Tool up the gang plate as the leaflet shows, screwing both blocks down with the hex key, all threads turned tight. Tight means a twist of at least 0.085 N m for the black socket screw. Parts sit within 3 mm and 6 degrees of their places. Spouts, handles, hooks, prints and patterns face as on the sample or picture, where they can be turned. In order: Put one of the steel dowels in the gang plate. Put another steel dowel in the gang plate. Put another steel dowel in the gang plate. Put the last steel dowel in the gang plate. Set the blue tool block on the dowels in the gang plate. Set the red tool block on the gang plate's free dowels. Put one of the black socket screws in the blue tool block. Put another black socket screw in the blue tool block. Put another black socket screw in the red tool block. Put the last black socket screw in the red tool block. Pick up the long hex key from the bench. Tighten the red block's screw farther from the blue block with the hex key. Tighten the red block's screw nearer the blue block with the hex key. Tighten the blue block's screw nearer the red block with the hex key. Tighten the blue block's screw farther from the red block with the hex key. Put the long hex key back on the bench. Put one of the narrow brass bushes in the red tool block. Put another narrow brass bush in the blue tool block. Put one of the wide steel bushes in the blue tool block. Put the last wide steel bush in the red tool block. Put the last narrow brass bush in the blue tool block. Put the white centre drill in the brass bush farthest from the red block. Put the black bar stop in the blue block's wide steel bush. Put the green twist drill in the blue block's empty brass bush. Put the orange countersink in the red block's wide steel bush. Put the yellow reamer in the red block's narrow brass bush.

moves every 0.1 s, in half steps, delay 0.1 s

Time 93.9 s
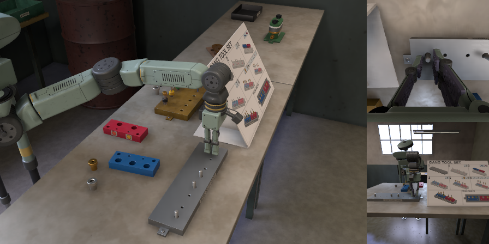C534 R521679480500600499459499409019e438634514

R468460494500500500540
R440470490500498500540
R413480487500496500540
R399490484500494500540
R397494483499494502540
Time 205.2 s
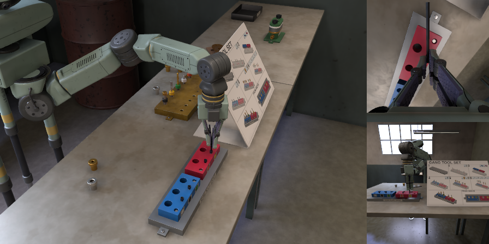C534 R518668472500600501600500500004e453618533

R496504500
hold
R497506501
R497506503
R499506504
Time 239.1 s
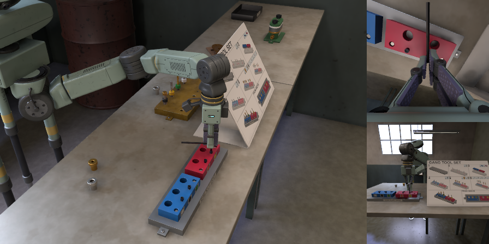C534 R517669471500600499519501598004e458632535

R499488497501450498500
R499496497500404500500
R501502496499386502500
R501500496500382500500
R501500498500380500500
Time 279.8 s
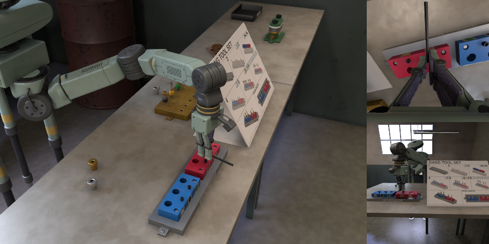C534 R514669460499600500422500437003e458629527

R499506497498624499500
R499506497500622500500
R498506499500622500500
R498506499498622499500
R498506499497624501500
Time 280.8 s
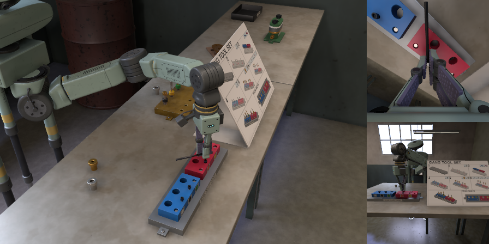C534 R513669460500600499491501600003e459632529

R500506500500554500500
R500506500500548500500
R500506500500532500500
hold
hold
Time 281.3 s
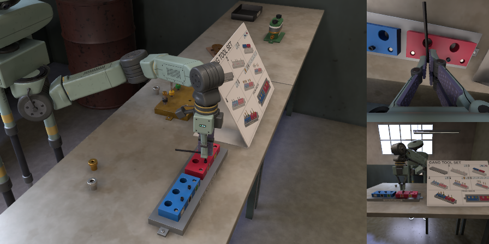C534 R513669460500600499527501596003e459633529

R500504500500490500500
R498498499500476500500
R494482493500472500500
R488464487500468500500
R474458473499438502500
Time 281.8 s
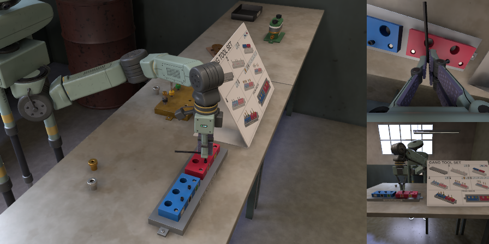C534 R513669460500600500514500599003e459632529

R466472466499404502500
R463486461502386501500
R463492463500384500500
R466494466500382500500
R469494469499384502500
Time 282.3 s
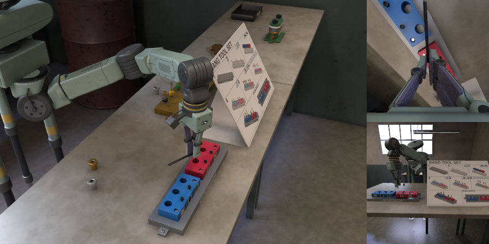C534 R504662451500600500437500578003e457625525

R469496467499384502500
R468498467500384500500e487470489
R466500466500382500500
R468500467498382499500
R466502464497384501500
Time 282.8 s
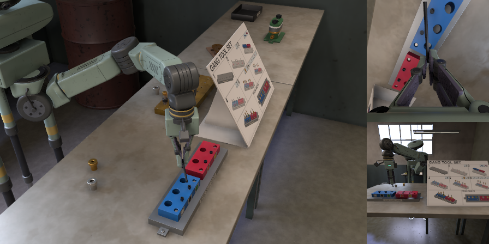C534 R494661442500600500404500471003e454617520

R463508463499388502500
R463518463500404500500e504506482
R471526470500432500500e519538490
R483522483499464502500e517536494
R494510493499486502500
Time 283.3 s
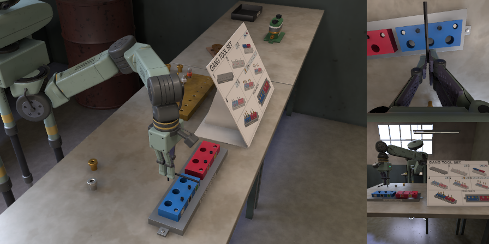C534 R486664433500600500452500412003e454618517

hold
hold
R517496500500476500500
R532494501500448500500
R533492502500424500500
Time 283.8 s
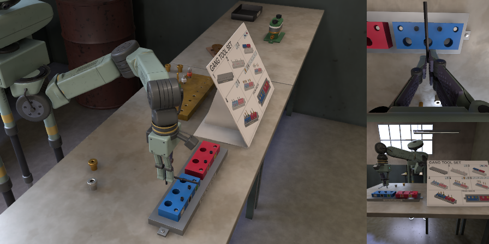C534 R487665433499600499464499407003e455620516

R530494500501406498500
R525496501501396498500e502506488
R525498501500396500500e504510489
R527500502499398502500e500500487
R527500502500402500500
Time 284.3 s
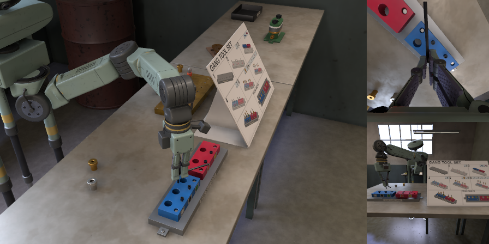C534 R495664433500600499554500416003e455619512

R525512501501424498500
R525520501501450498500
R517516500500474500500
hold
hold
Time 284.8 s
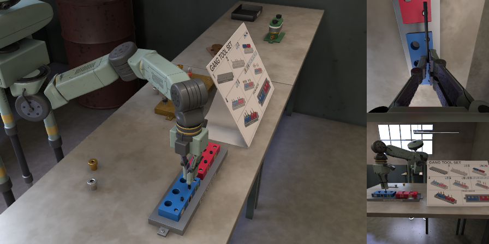C534 R501667433500600500588500452003e455619510

hold
R500502500
R500504500
R500506500
R500508500
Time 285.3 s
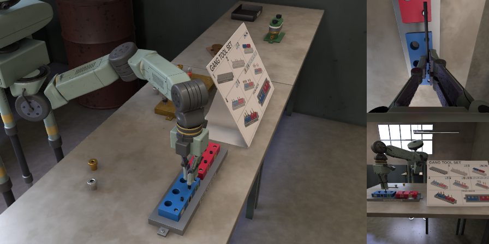C534 R501667433500600499588500452003e455619510

R500508500
R500508500
R500506500
hold
hold
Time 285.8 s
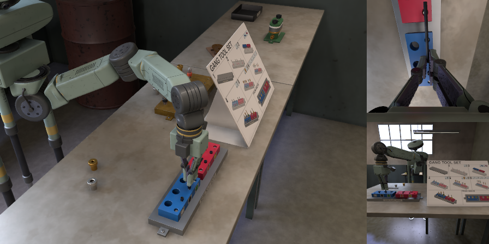C534 R501668433500600499588500452003e455620510

R503504499500548500500
R503504499500598500500
R503504497500618500500
R503504497500622500500
R501504496500622500500
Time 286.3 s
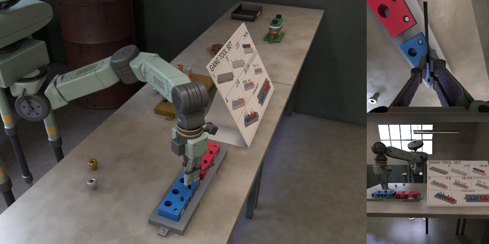C534 R501668433500600500550500414003e456622510

R501504496498622499500
R501504496498622499500
R500504496498622499500
R500504496500622500500
R500504496500620500500
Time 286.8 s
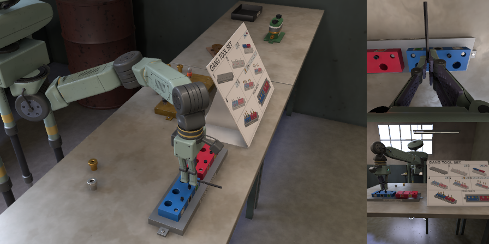C534 R501668432500600500446500416003e458626509

R498504495498624499500
R497504497498620499500
R497504497498622499500
R497504497500622500500
R496504499499620502500
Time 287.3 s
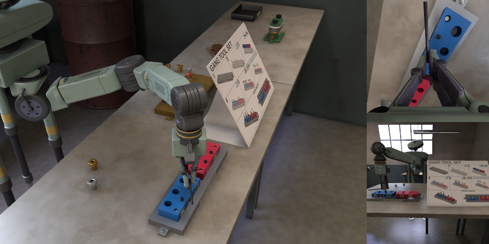C534 R501668432501600500400501510003e459629509

R496504499499620502500
R496504499500624500500
R496504500500622500500
R497504501499620502500
R497504501499620502500
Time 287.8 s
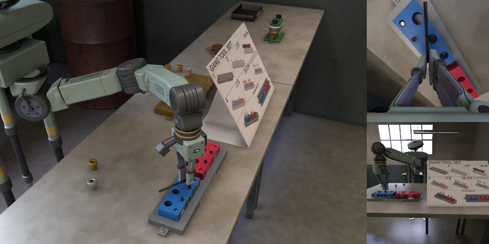C534 R500669432501600500463500593003e459631509

R497502501500622500500e500500504
R499500502500616500500e496488505
R499494502499570502500
R498486499500512500500
R499486497500450500500
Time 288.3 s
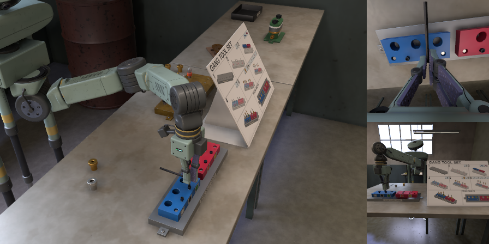C534 R500668433500600499554501584003e459631510

R499494497500404500500
R501502498499384502500
R501502498500380500500
R501500496500380500500
R503500497500382500500
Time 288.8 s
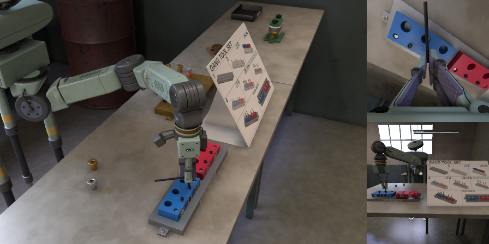C534 R500667432500600499479501598003e458628510

R504500500499380502500
R503498499499380502500
R503500499500380500500
R504500500500378500500e499496497
R504500501500380500500
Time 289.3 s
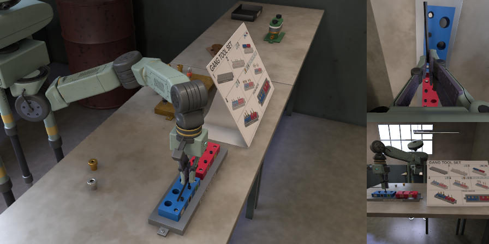C534 R501667431500600500401500516003e457625508

R503500503500380500500
R503498503500382500500
R503500503499378502500
R501500503499380502500
R500500504500380500500
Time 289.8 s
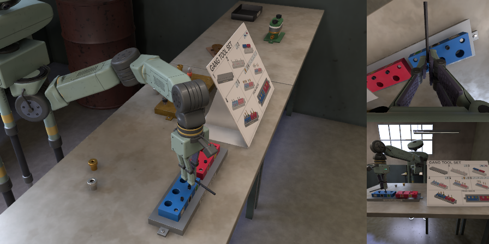C534 R501667432500600499432499427003e456623509

R499498504500382500500
R499500504500380500500
R499500502500382500500e497490503
R497500501500378500500e499496502
R497500501499380502500e503506503
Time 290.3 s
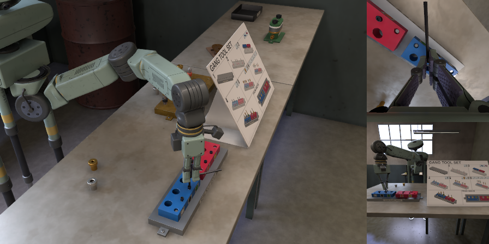C534 R501667433500600500534499406003e455619510

R497500501499382502500
R497504501500378500500
R496506500502390501500
R497508501500430500500
R500510500500474500500
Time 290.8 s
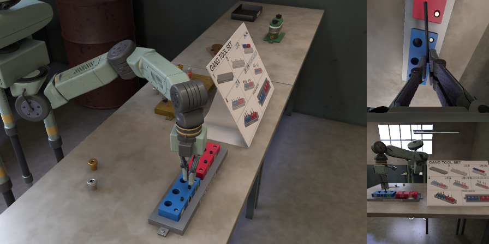C534 R500668433500600500599500486003e454617510

R500510500
hold
hold
R502504501500550500500
R502504501500598500500
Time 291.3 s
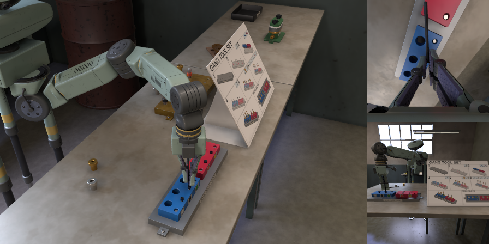C534 R500669433500600500600500498003e454617510

R504504500500620500500
R503504499500622500500
R503504499500622500500
R503504497500622500500
R503504497500622500500
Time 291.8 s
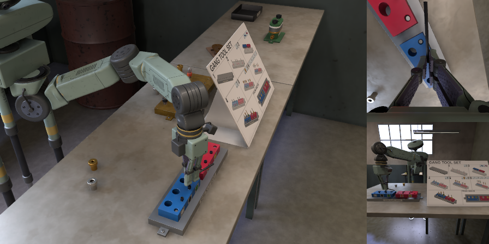C534 R501669433500600499553500415003e456622510

R501504496500624500500
R501504496498622499500
R500504496498622499500
R500504496498622499500
R500504496500622500500
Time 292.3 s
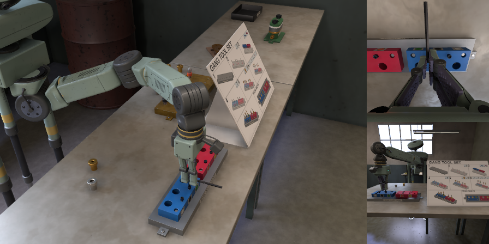C534 R501669432500600500448500415003e457626509

R498504495500622500500
R497506497498624499500
R497506497498622499500
R497506497499624502500
R496506499499624502500
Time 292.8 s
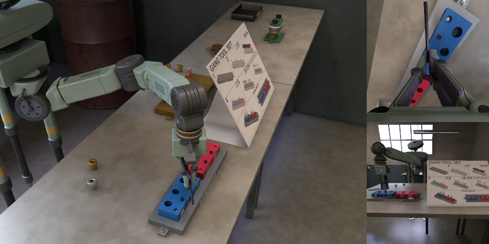C534 R501669432501600500400501507003e458629509

R496506499499624502500
R496506500500622500500
R496506500500622500500
R497506501499622502500
R497504501501624503500
